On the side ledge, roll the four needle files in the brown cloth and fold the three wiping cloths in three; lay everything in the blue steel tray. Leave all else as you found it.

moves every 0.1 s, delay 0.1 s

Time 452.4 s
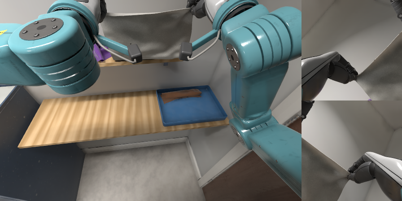C547 R524523347489550586494414550000t512544624i522548625m502548626e568582298 L469523341489550586506586450000t512459624i521454624m504452626e402527288

B474526505
B482518503
hold
hold
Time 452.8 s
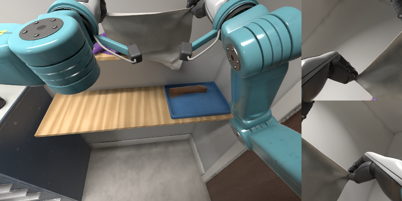C547 R524522347489550586494413549000t512545624i522548625m502548626e570582300 L469522341489550586507587450000t512459624i521454624m504452626e404527290

hold
hold
hold
hold
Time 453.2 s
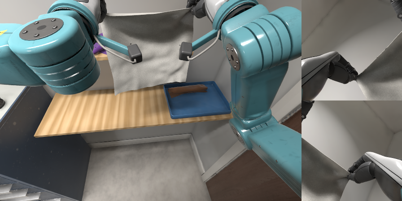C547 R524523347489550586494413550000t512545624i522548625m502548626e568582298 L469523341489550586506586450000t512459624i521454624m504452626e403527288

hold
hold
hold
hold
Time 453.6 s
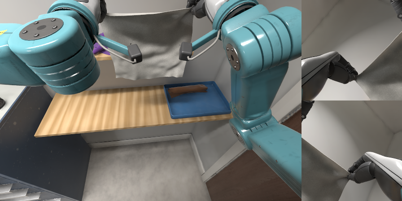C547 R524523347489550586494413550000t512545624i522548625m502548626e568582298 L469523341489550586506586450000t512459624i521454624m504452626e403527288

hold
R500501500 L500501500
R497504499497501500500 L496504500497501500500
R494508497494501499500 L492509499494501499500
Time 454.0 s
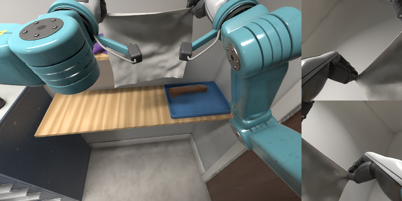C547 R524523347489550586494413550000t512545624i522548625m502548626e569582298 L469523341489550586506586450000t512459624i521454624m504452626e403527288

R492514497492501499500 L489514498492501499500
R491520497491501499500 L489520498491501499500
R492524498491500499500 L490524499491501499500
R492525499491500499500 L491526499492500499500e490510495
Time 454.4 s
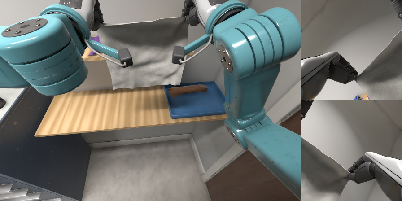C547 R521529346491559580494419559000t513545623i522548625m502548626e565582299 L466529340491559580507581441000t512459624i522454624m504452626e399530286

R493527499492500499500 L492527499492500499500e491509495
R493528499492500499500 L492528499492500499500e492511495
R494529499492500499500m503490494 L493529499492500499500e494514496
R495530499492500499500 L494530499492500499500e494513496
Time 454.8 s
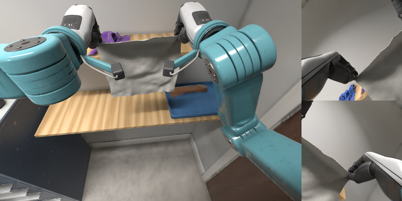C547 R518541345492568573492427568000t513545623i522549625m502548626e563587296 L462541339492568573508573432000t512458624i522453624m504451626e395534284

R496530500492500499500 L494530500492500500500e495512496
R496529500492500499500 L495529499492500500500e495511496
R497529499491500499500 L496529499492500499500t504484494i498509496m501507496e495511496
R497529499491500499500 L497529499491500499500t505482493i498511495m501508496
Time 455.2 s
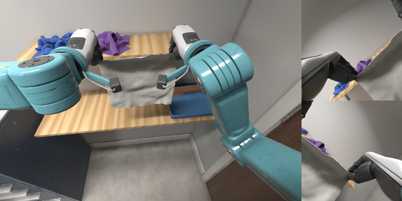C547 R515553345493576564491435576000t513545623i522549625m502548626e563592291 L460553338493576564508565424000t512458624i522453625m504451626e392540283

R498528499491500499500 L497528499491500499500t505480492i498512494m501509495
R498528498491500499500 L497528498491499499500t506477490i498514493m501510494
R498528498490500499500 L497528498490500499500t506475489i497515492m501511494
R498528498490500499500 L498529498490500499500t506474488i497517492
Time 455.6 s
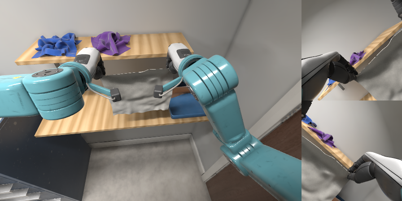C547 R514566344494584554490446584000t513545623i522549625m502549626e563596287 L459566337494584554510554417000t512458624i521453625m503451626e391545281

R499529498491500499500e503507492 L498529498491500499500e498507498
R500528497491500499500e504506492 L499528497491500499500
R501522498493500499500 L499521498492500499500
R500515498495500499500 L499515498495500500500
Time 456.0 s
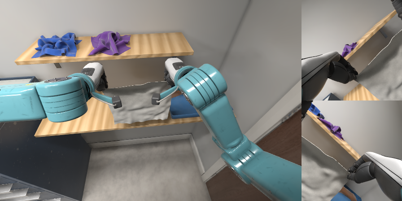C547 R514578342495591542490458590000t513545623i522549625m502549626e564599283 L458578336495591542510542410000t512457624i522454624m503451627e390548280

R500508499 L500508499497500500500
R500503500499500500500 L500503500
hold
hold
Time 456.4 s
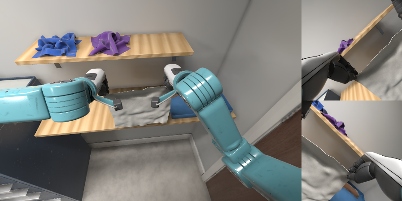C547 R514583342496593537489462592000t513545623i522549625m502549626e564600281 L458583335496593537511537408000t512457624i522454624m503451627e391550280

hold
hold
hold
hold
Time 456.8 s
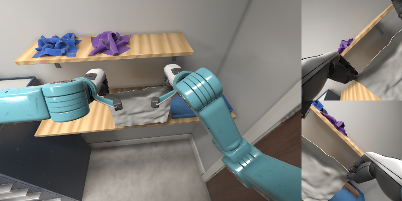C547 R514583342496593537489462592000t513545623i522549625m502549626e564600281 L458583335496593537510537408000t512457624i522454624m503451627e391550280

hold
hold
hold
hold
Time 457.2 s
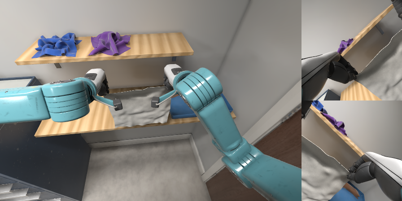C547 R514583342496593537489462592000t513545623i522549625m502549626e564600281 L458583335496593537510537408000t512457624i522454624m503451627e390550280

R500508500499500500500 L499509500
R500518500498500500500 L499519500499500500500
R499528500498500500500 L499528501498500500500
R499534501497500499500 L500533501497500500500
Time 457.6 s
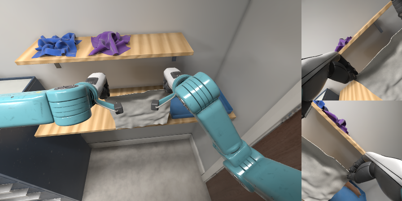C547 R514587342496593536489464593000t513545623i522549625m502549626e565601279 L458588336496593536511536407000t512457624i522454624m503451627e390552280

R499536501497500499500 L500536501497500500500
R499535501497500500500 L499534501497500499500e501513497
R499533501497500500500 L499532501497500499500e501510497
R500531503 L499530503497500500500e502511498
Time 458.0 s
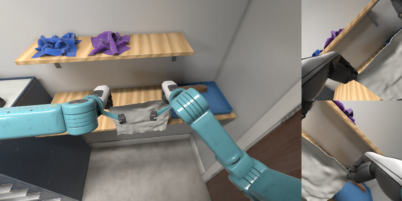C547 R513602342496595532489468594000t513546623i522549625m502549626e568605272 L458602336496595532511532406000t512457624i522454624m503451627e391558278

R500529507498500500500 L500530507e504512499
R499529511498500500500 L499529511498500500500
R498527516498500500500 L498527516
R498526519498500500500 L497525519498500499500
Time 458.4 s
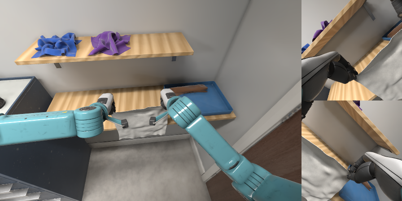C547 R513615345497596529489471595000t513546623i522549625m502549626e570607268 L457615339496596529511529405000t512457624i522454624m503451627e393563278

R498523522498500500500e498496508 L497524521
R498521523e497495510 L497521523498500500500
R498518522499500500500 L497519522
R498517521 L497517521
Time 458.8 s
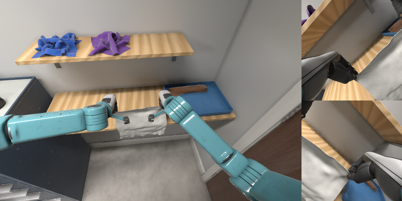C547 R512624353497596526489473596000t513546623i522549625m502549626e569606271 L457623347497596526511527404000t512457624i522454624m503451627e396567279

R497514522 L497515522
R497514523 L497513523e511501507
R497512524e496491516 L498513524
R498512524e499488520 L497511524
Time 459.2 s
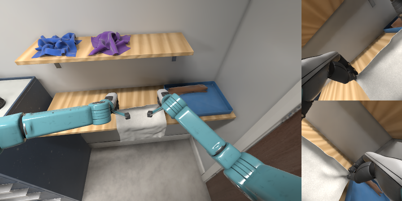C547 R511630362497597526489474596000t513546623i522549625m502549626e565604275 L456630356497597526511526404000t512457624i522454624m503451627e401569281

R499510524e496488519 L497510524
R498508524 L497508524
R497506522 L497507522
R498505521501500500500 L497506521
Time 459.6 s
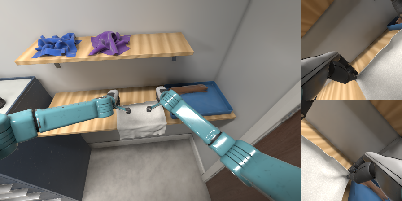C547 R510636373497597526489474596000t513546623i522549625m502549626e563599282 L454635367497597526511526404000t512457624i522454624m503451627e407570284

R498504520 L498505520502500500500
R498504520502500500500 L498504520
R498504519 L497503519502500500500
R498503519502500500500 L498503518502500500500
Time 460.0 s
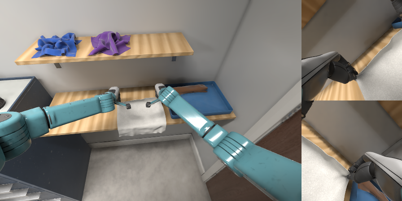C547 R509638382497596527489473596000t513546623i522549625m502549626e558596287 L453638376497596527511527404000t512457624i522454624m503451627e413571286

R498503518502500500500 L498503517502500500500
R498502516502500501500 L498502517502500500500
R499500513502500501500 L498501513502500500500
R499500509 L499500509
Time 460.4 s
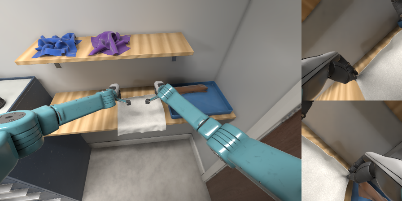C547 R508639389496595529489470595000t513546623i522549625m502549626e553592291 L453639383497595530511530405000t512457624i522454624m503451627e420572288

Lt505477490i497514493m502510494
R500500501 Lt504485495i498509496m501508496
Lt504488496i498507497m500507496
hold
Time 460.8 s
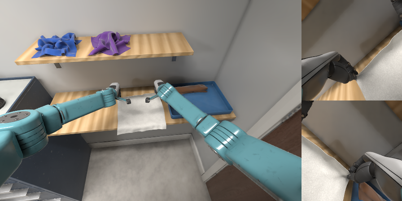C547 R507639391496595530489470595000t513546623i522549625m502549626e552590292 L452639385497595530511531405000t512457624i522453625m505451627e422572289

hold
hold
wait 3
R500500504 L499500504
R499500506 L499500507
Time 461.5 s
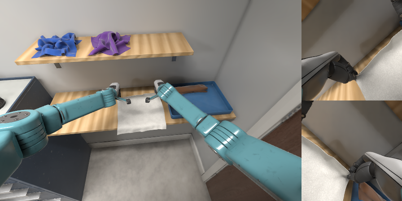C547 R508639391496595530489470595000t513546623i522549625m502549626e552590292 L452639385497595531511531405000t512457624i521453625m503451627e422572289

R499499506501500500500 L499500506501500501500
R500498503502500500500 L500499502502500501500
R501494496504500500500 L500495495504500500500
R502491489506500500500 L500491489505500500500e479498496
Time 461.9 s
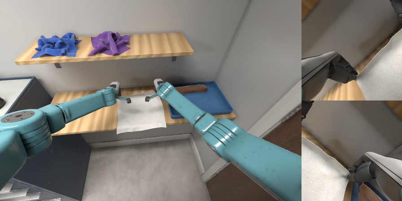C547 R507638393496595532489468594000t513546623i522549625m502549626e550589294 L452638386496595532511533406000t512457624i521453625m503451627e424572289

R502494484507500501500 L501493485507500501500t505487495i499509496
R502497483509500501500 L502497483509500502500t505484494i499511495m502508495
R503501481511501501500 L502501481511500501500t505482493i499512495m502509495
R503502480512500501500 L502502480512500501500t505479492i498513494m502510495
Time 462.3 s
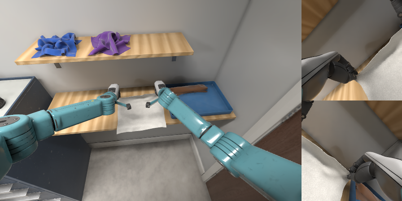C547 R508636386495590543490457590000t513546623i522549625m502549626e556596287 L453636380495590543510543410000t512457624i522453624m504451627e416573286

R502504480512500501500e510518474 L502504480512500501500t505477490i495514493m501511494
R502506481511500502500 L502506481511500501500t505474488i495514493m500512493
R502509482511500502500 L502509482511500501500i497516492
R503512482511500501500e502512476 L501512482511500502500
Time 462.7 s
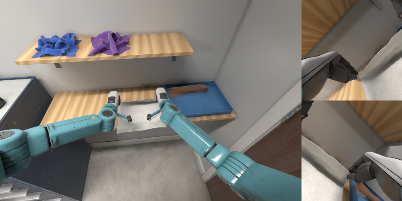C547 R509637379493582557491442581000t513545623i522549625m502549626e560604276 L454637373494582557509558419000t512457624i521453624m506450627e411580280

R502513483511500501500e504508482 L502513483511500502500
R502512485510500501500e503507485 L502512484510500501500
R502512486508500501500e502506487 L502512486508500501500
R501511487507500500500 L501512487506500501500t506481493i498512495m502509495
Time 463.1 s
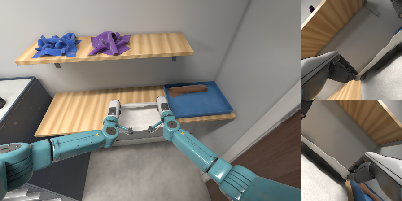C547 R510642372492572569492431572000t513545623i522549625m502549626e561608267 L454642366492572569508569428000t511457624i521454624m503451627e412587275

R502511488506500500500 L501511488506500500500t505484494i498510496
R502511489505500501500 L501511489506500500500t505488496i499507497m502507496
R501509492505500501500 L501509492504500501500
R501506495 L500506495503500501500
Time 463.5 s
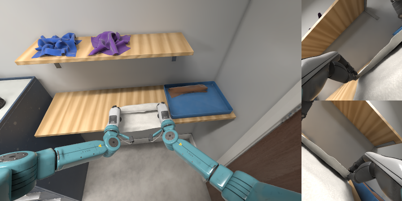C547 R510646367491566574493425566000t513545623i522549625m502549626e562610264 L455646361492566575508575435000t511457624i521453624m504450627e414591272

R500503497502500500500 L500504497
Lm500508496
hold
hold
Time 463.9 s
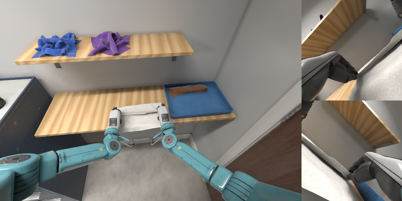C547 R510647366491564576493423564000t513545623i522549625m502549626e562610264 L455647360492564576507577436000t512457624i522454624m504450627e415593271

hold
L500499499
L500500498
L500500496
L500500495
R500500499 L500500494e497498500
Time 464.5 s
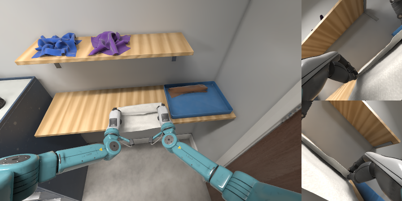C547 R510647366491564576493423564000t513545623i522549625m502549626e562610264 L455647360492564576507577436000t512457624i522454624m504450627e415593270

L500500494
L500500496
L500501497
hold
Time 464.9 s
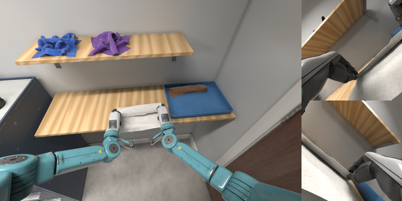C547 R510647366491564576493423564000t513545623i522549625m502549626e562610264 L455647357492564576507577436000t512457624i522454624m504450627e414593270

hold
hold
R501499500t505519491i497485493m503493495 L500499500t504491497i499504498m500505497
R501498500t504502498i499502500m502504499 L500497501t504504500i500491502m500493499
R501497500t502481502i501517501m500519500 L499497501t504518500i501477502m500478501
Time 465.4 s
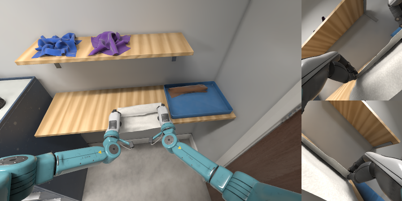C547 R510647366491564576493423564000t513545623i522549625m503549626e562610264 L455647357492564576507577436000t512457624i522453624m504449627e414593270

R500497501t502473502i500522501m499526501 L499497501t504523501i500475501m500479499
R500497500t503472501i499523499m501522499 L499497500t502521500i499480500m500484499
R500497500t501486500i498514499m502511499 L499497500t500511500i499490499m500493498
R502499499t500492499i499506499m502502499 L499498498t500507500m500497499
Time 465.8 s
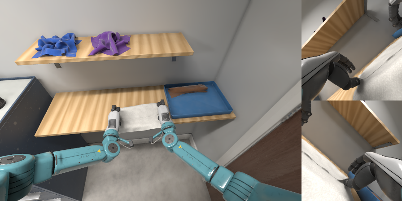C547 R510646367491564576493423563034t515524624i522572626m503574626e562610263 L455646357491564576507577436033t516476624i522428626m504428626e413592270

R502499498t500494500 L499499498t499506500
R502498497t499494500i500499500m500499500 L499498497t499506500
R502497496 L499497495
R502496492501500500500t500496501 L500496492502500500500
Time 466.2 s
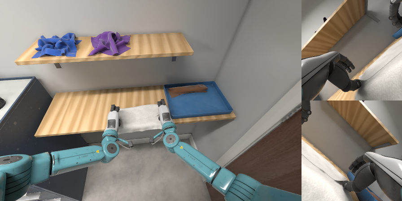C547 R511645366491564576493423564040t515519624i521574625m504574625e563610262 L454645356492564576507577436040t515481624i521426625m504426625e411592270

R502496488503500501500 L501496488504500500500
R502496483504500501500t500502500 L503496483504500500500t500499500
R503496479505500500500 L504496479504500501500t500497500
R503498476505500500500t500503500 L504498476505500501500e497505493
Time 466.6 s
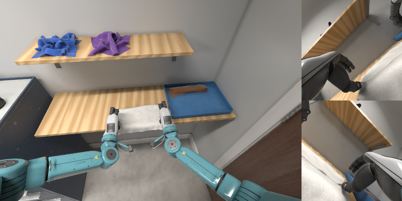C547 R512643361491562578493421561043t515516624i521574625m504574625e566611258 L455643352491561578507579439043t515484624i521426625m504426625e409593267

R503500474506500501500t500502500 L505501475506500501500e500506492
R503503470507500501500 L506504472507500501500e503510489
R504506467507500501500 L508506468507500500500e506512487
R503509469507500501500 L508507470507500500500e508513488
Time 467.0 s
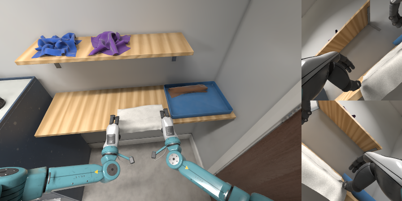C547 R513643348490554584494416553040t515519624i521574625m504574625e571612251 L457643339491554584506584447040t515481624i521426625m504426625e409595263

R503510475508500501500 L507509476508500501500e512512489
R502513482507500500500 L505513483508500501500e516513491
R502516487507500500500 L504517487507500501500
R501520491507500501500 L504520491506500501500
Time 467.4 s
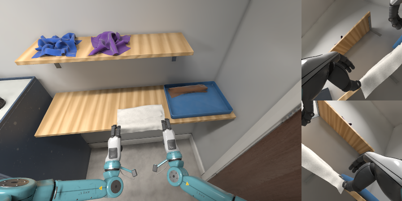C547 R515647338490545589495410544040t515519624i521574625m504574625e572613247 L460647330490544589505590456040t515481624i521426625m504426625e413600259

R500521494506500501500 L503521494506500501500
R500514498504500500500 L502514497
R500505499 L500505499501499500500
hold
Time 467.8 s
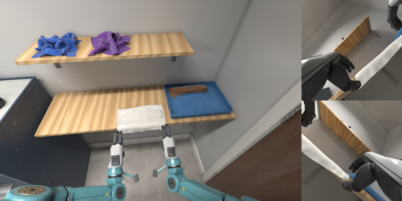C547 R515654336489537592495407537040t515519624i521574625m504574625e566613250 L461654328490538592504593463040t515481624i521426625m504426625e422605256

L500500500500500500500
hold
R500501501t500497500i500503500m500503500 L500501500t500503500i500497500m500497500
R500504500t500491500i500509500m500509500 L500504501t500509500i500491500m500491500
R500507500i500509500 L500507501m500491500
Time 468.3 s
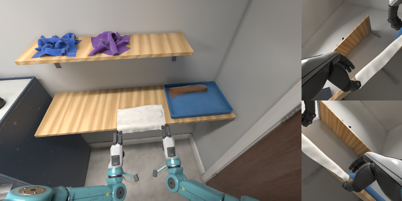C547 R515654336489537592495407537042t515518624i521575625m504576625e566613250 L461654328490537592504593463042t515482624i522424625m504425625e423605256

R500508500 L500508501
R500506501 L500507501
R500504502 L500504502
R500502503 L499502505
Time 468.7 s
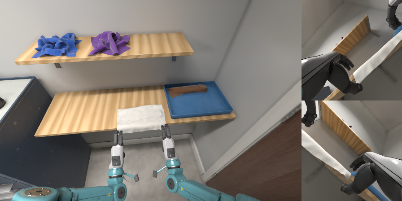C547 R515657336489537592495407537057t515511624i521583625m504583625e564613251 L461657328490537592504593463058t515489624i522417625m504417625e426606255

R499500507 L499500510
R498499511 L499499514
R499500513 L499499515
R499500513 L498500513
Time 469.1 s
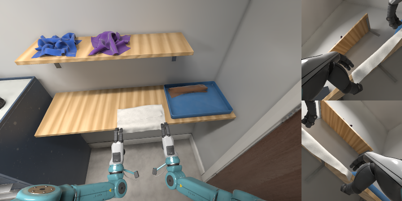C547 R515657340489537592495407537058t515510624i521583625m504583625e562613254 L461657333490537592504593463058t515490624i522417625m504417625e428606256

R499502510 L499502510
R499503508 L499503508
R499504506 L499504507
R499504506 L499504506
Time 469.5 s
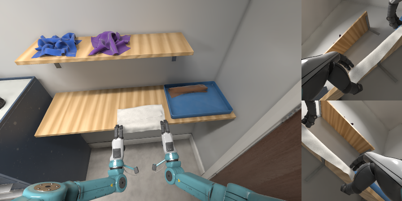C547 R514658344489537592495407537058t515510624i521583625m504583625e559612257 L460658337490537592504593463058t515490624i522417625m504417625e431606258

R499503506 L500503506
R499501506 L499501507
R499500505 L500500509
R500500505 L499500509
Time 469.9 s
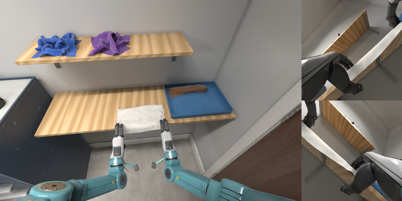C547 R514659346489537592495407537058t515510624i521583625m504583625e555611260 L460659340490537592504593463058t515490624i522417625m504417625e435606258

R500501505 L499500509
R500501504 L499500509
R499500502 L499500506
hold
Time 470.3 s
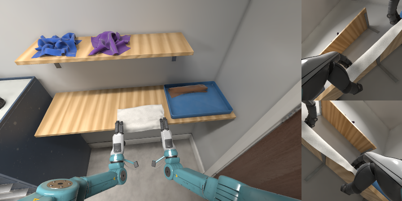C547 R514659348489537592495407537058t515510624i521583625m504584625e553610262 L459659344490537592504593463058t515490624i522417625m504417625e439605259

hold
hold
hold
hold
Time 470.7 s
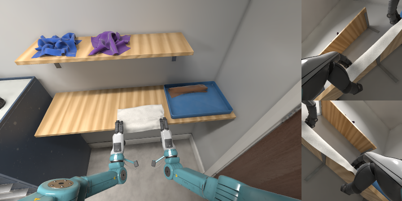C547 R514659348489537592495407537058t515510624i521583625m504584625e553610262 L459659344490537592504593463058t515490624i522417625m504417625e440605259

R500497501 L500498500
R500492501 L500496501
R500489500 L500494501
R500488500 L500493500
